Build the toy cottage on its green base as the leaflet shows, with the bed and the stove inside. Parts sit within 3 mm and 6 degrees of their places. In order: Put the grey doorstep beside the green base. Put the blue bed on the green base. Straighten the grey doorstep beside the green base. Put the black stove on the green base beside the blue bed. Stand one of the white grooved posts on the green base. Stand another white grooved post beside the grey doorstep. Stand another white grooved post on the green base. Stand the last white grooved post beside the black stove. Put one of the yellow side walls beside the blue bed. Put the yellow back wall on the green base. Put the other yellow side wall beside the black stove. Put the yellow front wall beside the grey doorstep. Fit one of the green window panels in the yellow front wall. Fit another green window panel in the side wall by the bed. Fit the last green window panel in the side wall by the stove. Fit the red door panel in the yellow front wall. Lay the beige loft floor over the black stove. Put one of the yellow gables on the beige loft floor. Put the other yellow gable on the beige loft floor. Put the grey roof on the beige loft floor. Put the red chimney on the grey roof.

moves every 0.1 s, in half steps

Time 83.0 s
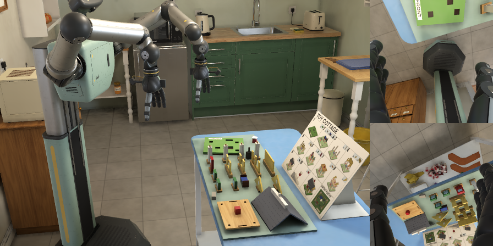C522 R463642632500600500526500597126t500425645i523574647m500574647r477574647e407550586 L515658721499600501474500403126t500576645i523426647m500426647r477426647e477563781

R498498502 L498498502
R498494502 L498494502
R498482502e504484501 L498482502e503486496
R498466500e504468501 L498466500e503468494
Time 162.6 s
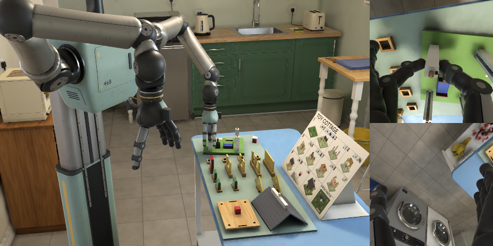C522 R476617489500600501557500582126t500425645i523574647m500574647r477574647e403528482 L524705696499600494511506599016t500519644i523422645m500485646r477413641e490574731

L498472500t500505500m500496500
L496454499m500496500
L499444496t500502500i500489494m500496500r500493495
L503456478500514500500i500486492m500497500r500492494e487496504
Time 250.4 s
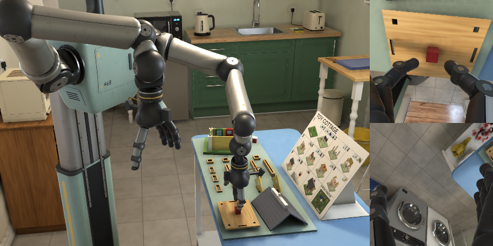C522 R476617488500600501557499582126t500425645i523574647m500574647r477574647e403528482 L542709564499600506511507401036t500528645i523400631m500474646r477398629e539600623

L499498504
hold
hold
hold
L498512502t500497500i500497498m500503500
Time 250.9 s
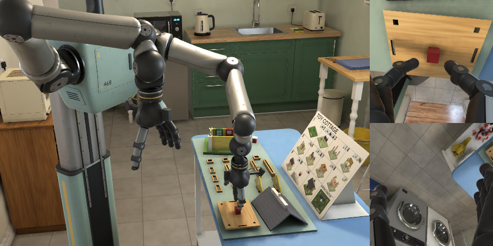C522 R476617488500600501557499582126t500425645i523574647m500574647r477574647e403528482 L542709564499600506511506401036t500528645i523400631m500474646r477398629e539600623

L498526502t500495500m500504500
L498532502
L500528500t500495500m500504500
L498520502t500495500m500504500
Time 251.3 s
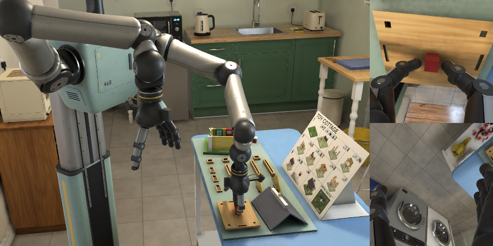C522 R476617488500600501557499582126t500425645i523574647m500574647r477574647e403528482 L542716564499600507511507401026t500523645i523398629m500479646r477398629e537603621

L500508502
L499502504t500496500m500504500
Lt500496500m500504500
Lt500496500
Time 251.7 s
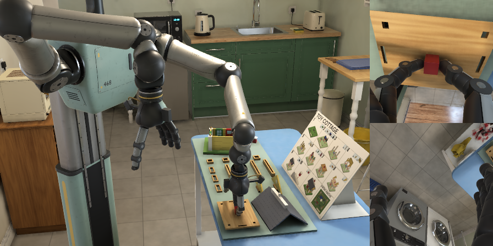C522 R475617488500600501557500582126t500425645i523574647m500574647r477574647e403528482 L542716564499600506511506401019t500519645i523397629m500482646r477398629e537604621

L500498502t500501500m500504500
Lt500498499m500503499
Lt500492497i500504503m500513495r500504503
Lt500485494i500506505m500521491r500506505
Lt500483493i500506505m500523489r500506505
L498496502t500483493i500506505m500523489r500506505
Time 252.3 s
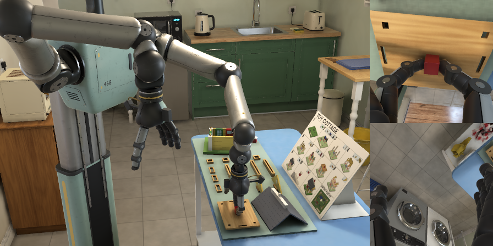C522 R476617488500600501557499582126t500425645i523574647m500574647r477574647e403528482 L542716564499600506511506401014t500517644i523402633m500485646r477402633e537604621

L498484502i500506505r500506505
L499472506i500507505r500507505
L499468520500496500500i500507504r500507504
L500470540500490500500i500507504r500507504
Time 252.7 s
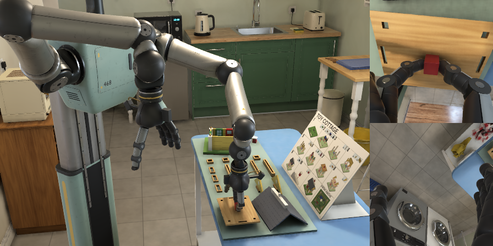C522 R475617488500600501557499582126t500425645i523574647m500574647r477574647e403528482 L542712565499600506513506401014t500517644i523410639m500485646r477410639e539602624

L501472571500482500500i500507504r500507504
L501472597500474500500i500507504r500507504
L500474615500468502500i500507504r500507504e519482608
L499474621500468502500e512478615
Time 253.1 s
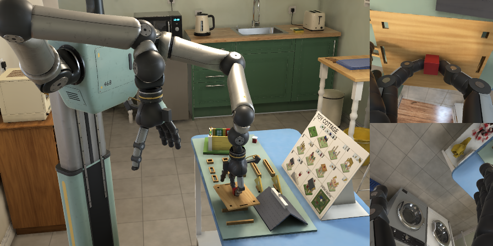C522 R476617488500600501557499582126t500425645i523574647m500574647r477574647e403528482 L542706584498600506530506405014t500517644i523418643m500485646r477418643e543598644

L499476623500468500500i500504502r500504502e502482616
L499478621500468500500e492482616
L497478619500468502500e484476613
L499478619502466500500e474480613
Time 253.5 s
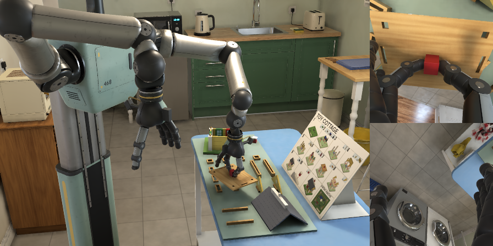C522 R476617489500600501557500582126t500425645i523574647m500574647r477574647e403528482 L542701611497600505552506415014t500517644i523421645m500485646r477421645e542593671

L499478621502466500500e464482614
L497480619500468500500e457476609
L497480621500468500500e450472601
L499480619500468500500
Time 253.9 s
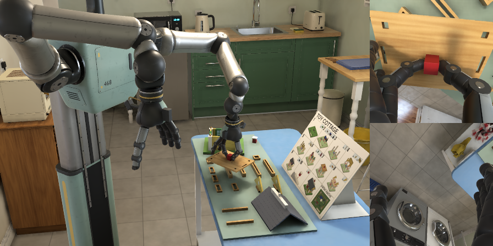C522 R476617489500600501557500582126t500425645i523574647m500574647r477574647e403528482 L542698634496600504570506429014t500517644i523421645m500485646r477421645e532588696

L499482619500468502500
L497482619500468502500
L499482621502466500500
L499484619502468500500
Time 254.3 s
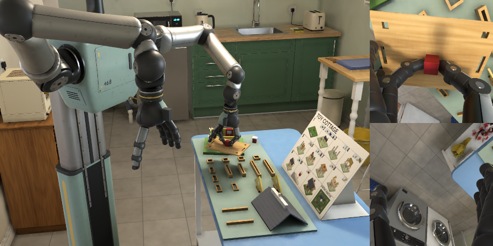C522 R476617489500600501557500582126t500425645i523574647m500574647r477574647e403528482 L542693663494600503587507451014t500517644i523421645m500485646r477421645e516582715

L497484621500468500500
L498484617500468498500
L498486617502468498500e432484544
L497488611500470500500
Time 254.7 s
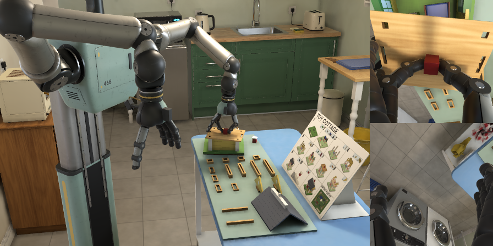C522 R476617489500600501557500582126t500425645i523574647m500574647r477574647e403528482 L542691689494600502596506474014t500517644i523421645m500485646r477421645e500576727

L498492593500474500500
L498498575502478500500
L499504544502488500500
L499508520500494500500
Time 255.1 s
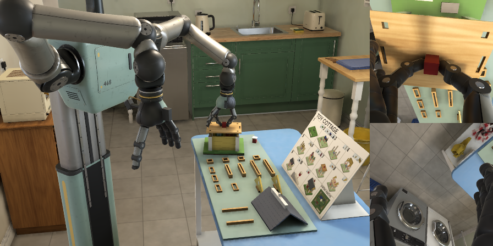C522 R476617489500600501557500582126t500425645i523574647m500574647r477574647e403528482 L542691706493600501599507489014t500517644i523421645m500485646r477421645e493574730

L497506506
hold
hold
hold
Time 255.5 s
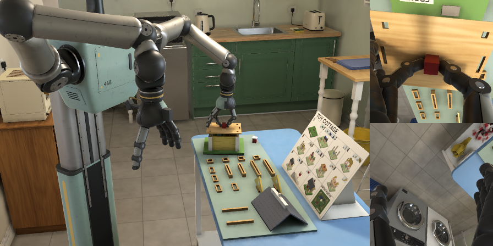C522 R476617489500600501557500582126t500425645i523574647m500574647r477574647e403528482 L542692706493600501599507490014t500517644i523421645m500485646r477421645e493574730

hold
hold
L499498496
hold
hold
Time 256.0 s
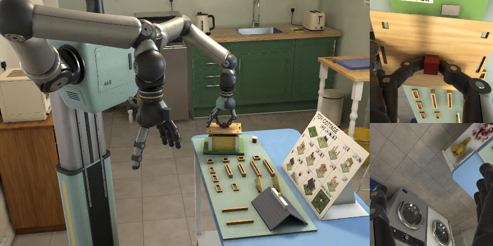C522 R476617489500600501557500582126t500425645i523574647m500574647r477574647e403528482 L542692706493600501599507490014t500517644i523421645m500485646r477421645e493575730

hold
L496498499
L496502499
L496506499
L498508500
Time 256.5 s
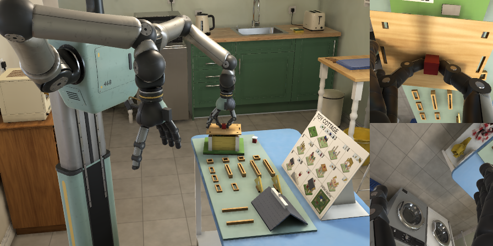C522 R476617489500600501557500582126t500425645i523574647m500574647r477574647e403528482 L542693706493600501599507490014t500517644i523421645m500485646r477421645e494575729

L498506500
L496506499
L496506499
L498506500
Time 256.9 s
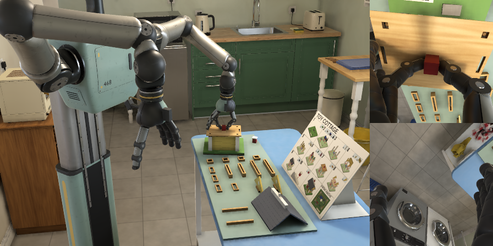C522 R476617489500600501557500582126t500425645i523574647m500574647r477574647e403528482 L542695706493600501599507490014t500517644i523421645m500485646r477421645e495575729

L498506500
L498506500
L496504499
hold
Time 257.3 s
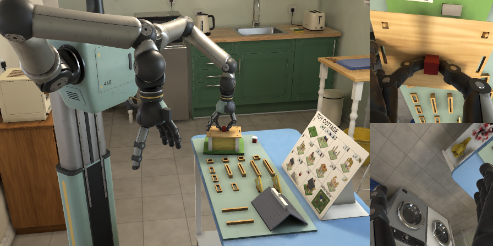C522 R476617489500600501557500582126t500425645i523574647m500574647r477574647e403528482 L542696706493600501599507490014t500517644i523421645m500485646r477421645e496575729

hold
L498498500
hold
Lt500492497m500512495
L498500500t500501500m500501500
Lm500499500
Lt500501500
L498498500t500501500
L496496499t500501500m500500499
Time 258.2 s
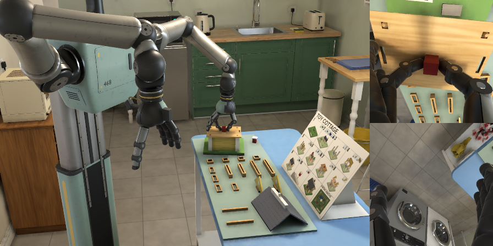C522 R476617489500600501557500582126t500425645i523574647m500574647r477574647e403528482 L542697706493600501599507490018t500519644i523421645m500483646r477421645e496575728

L496488499t500505500m500496500
L498474500
L498458500i500498499r500498499
L496442499i500488493r500488493e474498510
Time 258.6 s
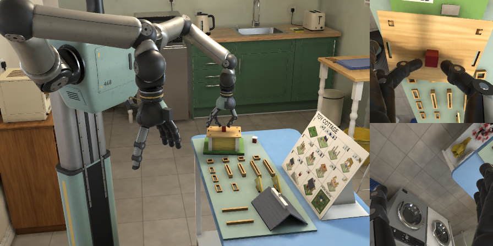C522 R476617489500600501557500582126t500425645i523574647m500574647r477574647e403528482 L542690706493600501599507490026t500523644i523421645m500479646r477421645e493574730

L501448484i500482489m500498500r500486492
L510472459502498500500i500482488r500486492
L520494426504496501500i500487491r500488491
L528506397506494503500i500492494r500490492
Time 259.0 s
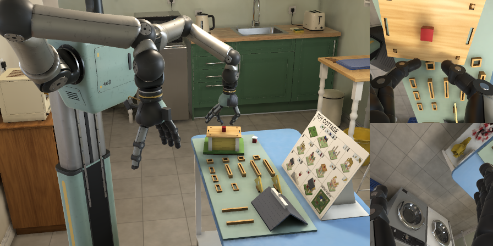C522 R476617489500600500557500582126t500425645i523574647m500574647r477574647e403528482 L545685694493600503599507492028t500523644i523401632m500478646r477404635e495575729

L533512380506492503500i500495496r500492494
L534512376506492501500t500501501
L530514375506492501500
L530516375506492501500
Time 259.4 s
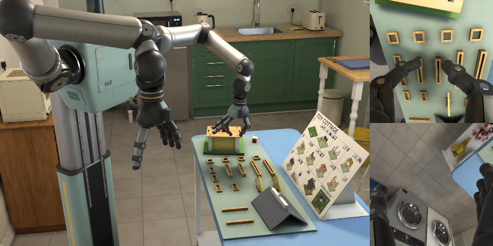C522 R476617489500600500557500582126t500425645i523574647m500574647r477574647e403528482 L553689668491599507600509499029t500524645i523398630m500478646r477399631e516581715

L532518375506492501500m500500501r500498498e593524399
L531520377506492501500r500498498
L534518376506492501500
L532522375506492503500
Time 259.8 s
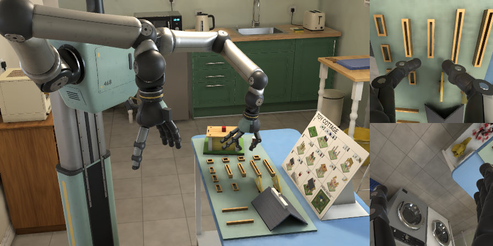C522 R476617489500600500557500582126t500425645i523574647m500574647r477574647e403528482 L561694640489599511599510505029t500524645i523398629m500478647r477399631e535587692

L531524377506492501500
L529524381504492501500r500497497e544508359
L525522393504494501500e534496360
L526518409504496499500e517504379
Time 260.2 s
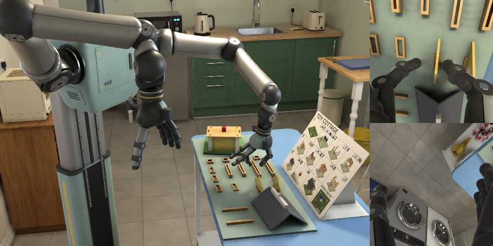C522 R476617489500600500557500582126t500425645i523574647m500574647r477574647e403528482 L568699616487598515599511511029t500524645i523398629m500478647r477399631e544590662

L516520438502496500500
L505518468
L502514490
hold
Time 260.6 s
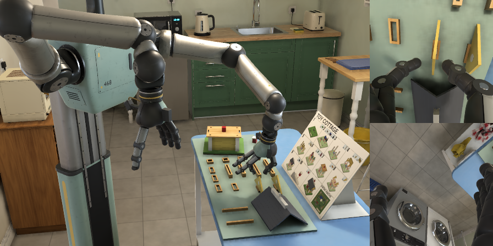C522 R476617489500600501557500582126t500425645i523574647m500574647r477574647e403528482 L570703609487598515599511513029t500524645i523398629m500478647r477399631e545593651

hold
hold
hold
L498508500t500496500m500504500r500498498
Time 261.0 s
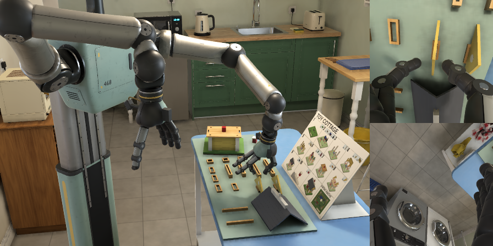C522 R476617489500600501557500582126t500425645i523574647m500574647r477574647e403528482 L570703609487598515599511513029t500524645i523398629m500478647r477399631e545593651

L498518502t500494500m500506500
L498526502
L498530502500500498500t500494500m500506500
L498530502t500494500m500506500
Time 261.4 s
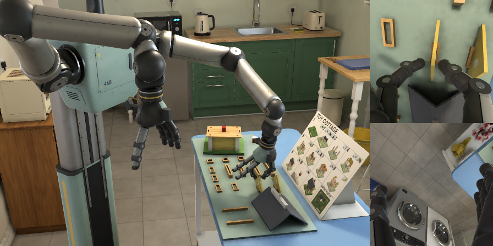C522 R476617489500600501557500582126t500425645i523574647m500574647r477574647e403528482 L569710609487598515599511513016t500518645i523398629m500484647r477400632e544596649

L498526502t500494500m500506500
L498516500t500494500m500506500
L498508502t500494500m500506500
Lt500494500m500506500
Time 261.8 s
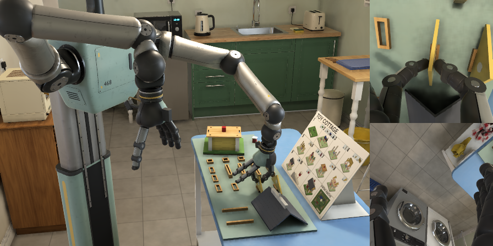C522 R476617489500600501557500582126t500425645i523574647m500574647r477574647e403528482 L570713609487598515599511513003t500512645i523398629m500491647r477400632e543599647

Lt500494499m500506499
Lt500497498m500506497
Lt500493496i500503503m500513493r500500499
Lt500489494i500506505m500519489r500503503
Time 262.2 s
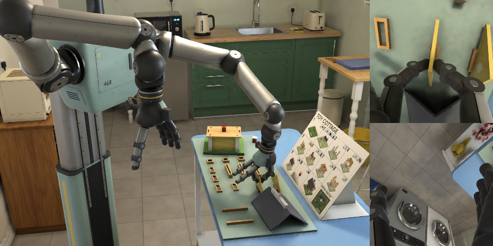C522 R476617489500600501557500582126t500425645i523574647m500574647r477574647e403528482 L570713609487598515599511513000t500511645i523399630m500493647r477402633e543599647

Lt500487494i500506505m500520490r500506505
Li500506505r500506504
Li500506505m500519491r500506504
Li500506505r500505503
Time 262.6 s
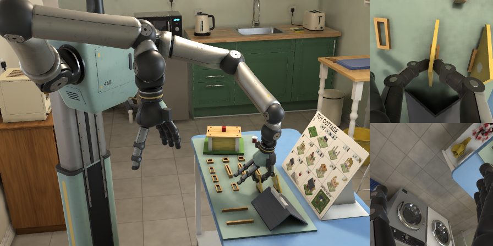C522 R476617489500600501557500582126t500425645i523574647m500574647r477574647e403528482 L570713609487598515599511513000t500510645i523406636m500493647r477409638e543599647

L497498504i500506504r500507504
hold
Lm500519490r500507504
Lr500507503
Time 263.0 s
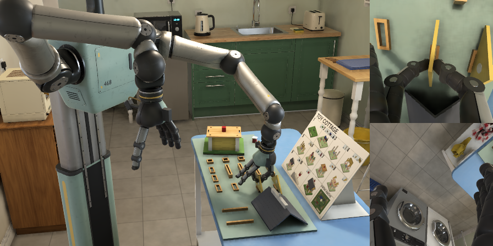C522 R476617489500600501557500582126t500425645i523574647m500574647r477574647e403528482 L570713610487598515599511513000t500510645i523415642m500493647r477416642e543599647

hold
L498490500r500505502
L498478500
L496468512
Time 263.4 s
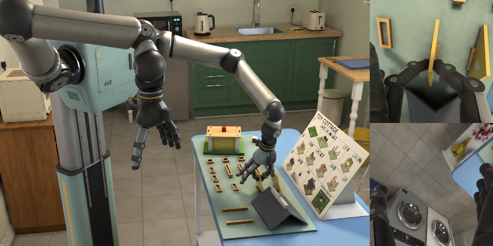C522 R476617489500600501557500582126t500425645i523574647m500574647r477574647e403528482 L570710610488598515599511513000t500510645i523415643m500493647r477421644e544598648

L493464533500502500500
L492462564500504502500
L489460593500506502500
L488460616502508500500
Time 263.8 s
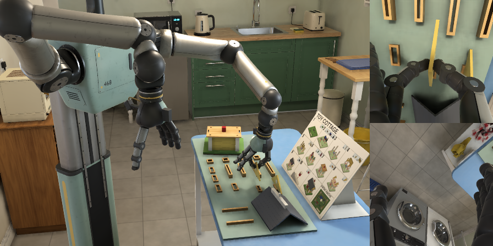C522 R476617489500600501557499582126t500425645i523574647m500574647r477574647e403528482 L568702625488598515599511509000t500510645i523415643m500493647r477422645e544592663

L487460621500508500500
L487462621500508502500e475466597
L487464621502508502500
L487466621502508502500
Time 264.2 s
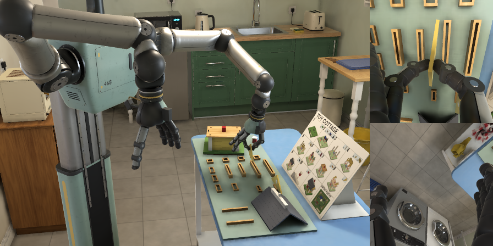C522 R476617489500600501557500582126t500425645i523574647m500574647r477574647e403528482 L566694652488598516599512503000t500510645i523415643m500493647r477422645e538585686

L487468623502508502500
L487470623500508500500
L486470627500508500500
L485472621502508500500
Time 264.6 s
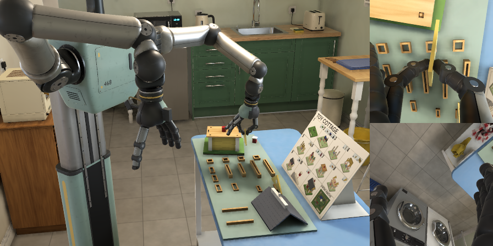C522 R476617489500600501557500582126t500425645i523574647m500574647r477574647e403528482 L563688679488598517599512497000t500510645i523415643m500493647r477422645e525581706

L487474619502508500500
L489482608502506500500
L490488592502506500500
L492496566
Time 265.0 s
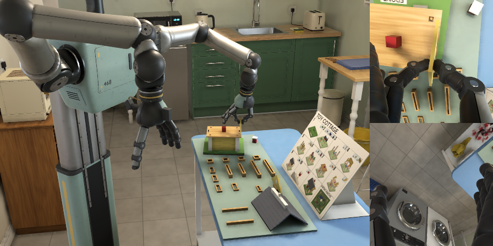C522 R476617489500600501557500582126t500425645i523574647m500574647r477574647e403528482 L561685701489598518599513492000t500510645i523415643m500493647r477422645e513580717

L495506534
L496510512
hold
hold
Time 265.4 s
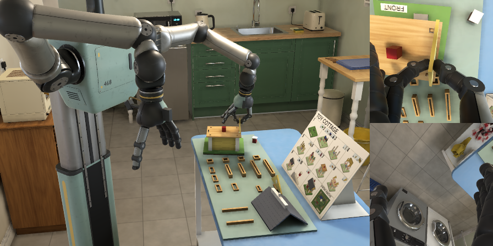C522 R476617489500600501557500582126t500425645i523574647m500574647r477574647e403528482 L561687704489598518599513492000t500510645i523415643m500493647r477422645e512581719

hold
hold
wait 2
L496498497
hold
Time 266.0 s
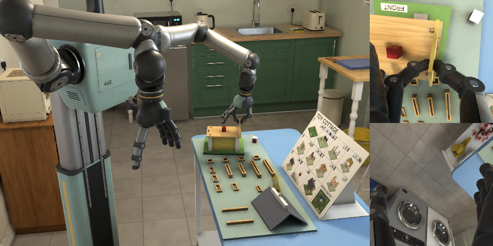C522 R476617489500600501557500582126t500425645i523574647m500574647r477574647e403528482 L561687704489598518599513492000t500510645i523415643m500493647r477422645e512581719

hold
L498498500
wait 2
L496502499498500500500
L496506499498500502500
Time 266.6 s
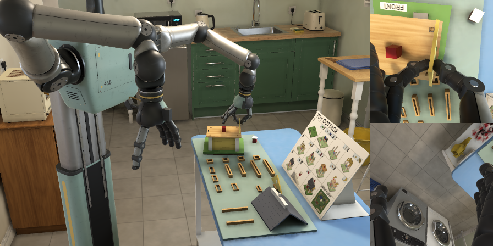C522 R476617489500600501557500582126t500425645i523574647m500574647r477574647e403528482 L561687704488598518599513492000t500510645i523415643m500493647r477422645e512581719

L498508500
L498508500
L496508499
L496506499
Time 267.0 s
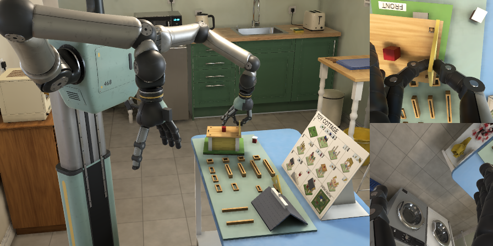C522 R476617489500600501557500582126t500425645i523574647m500574647r477574647e403528482 L561690704488598517599514492000t500510645i523415643m500493647r477422645e513581718

L498506500
L498508500
hold
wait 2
L496500499t500491496i500497498m500514493
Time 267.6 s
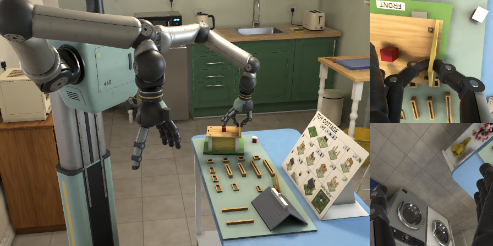C522 R476617489500600501557500582126t500425645i523574647m500574647r477574647e403528482 L561691704488598517599514492000t500510645i523415643m500493646r477422645e514581717

Lt500497499i500499499m500505498
Lt500501500i500499500m500499500
hold
L498498500t500501500i500498499
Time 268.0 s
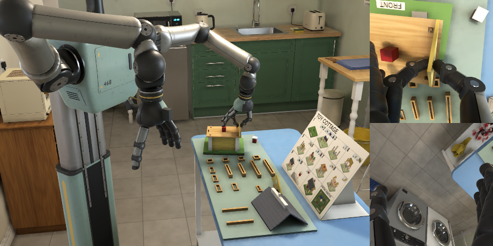C522 R476617489500600501557500582126t500425645i523574647m500574647r477574647e403528482 L561691704488598517599514492002t500511645i523416643m500491647r477422645e514581717

L498494500t500501500m500500499
L498482500t500503500i500497498m500497500r500497499
L496468499t500508500i500493495m500492500r500490495
L496450499t500510500i500490493m500490500r500486492
